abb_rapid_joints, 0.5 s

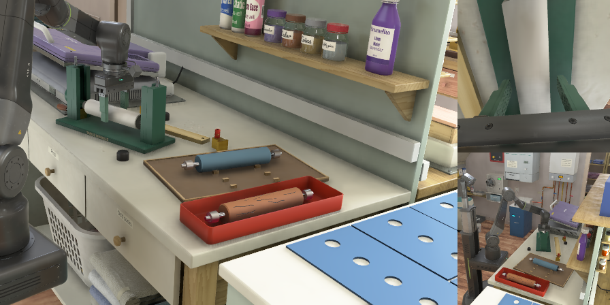R joints -29 27 85 0 68 -71, 499 169 57, 0 -1 -100, -98 -18 0, 64. Torso joints 354. Camera -444 -1162 570, 69 64 -35, 70 -71 7
MoveAbsJ [-29.1,26.8,84.9,-0.3,68.4,-71.0], vmax, fine, tool0;
g_MoveTo 64.5;
Set_torso [354.3];

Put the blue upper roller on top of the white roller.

MoveAbsJ [-29.2,25.6,83.4,-0.3,71.1,-70.9], vmax, fine, tool0;
